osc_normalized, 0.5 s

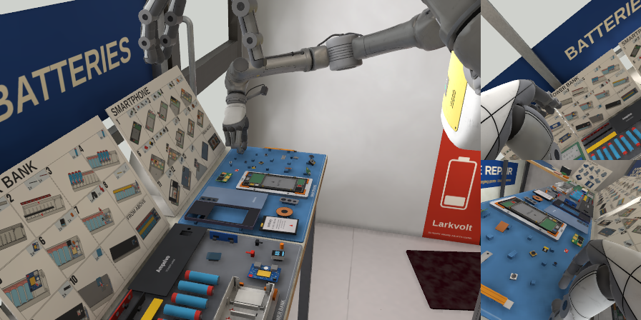R 653 -237 873, -17 4 -98, 0 100 4, 8, tips 17 33 123, 18 67 124, 7 47 81, -11 43 72. L 484 506 1346, 0 0 -100, -100 0 0, 104, tips 9 10 133, 25 -112 135, 6 -113 135, -11 -113 131. Base. Camera 299 1016 1464, 25 -87 -43, -96 -27 -1

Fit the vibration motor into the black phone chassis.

[0.069, 0.003, 0.005, -0.004, 0.001, 0.000, 0.94, 0.005, 0.019, -0.004, 0.001, -0.013, -0.006, 0.000, 0.000, -0.007, 0.000, -0.005, 0.001, 0.000, 0.001, 0.000, 0.000, 0.000, 0.000, -1.00, 0.000, 0.000, 0.000, 0.000, 0.000, 0.000, 0.000, 0.000, 0.000, 0.000, 0.000, 0.000, 0.000, 0.000, 0.000]
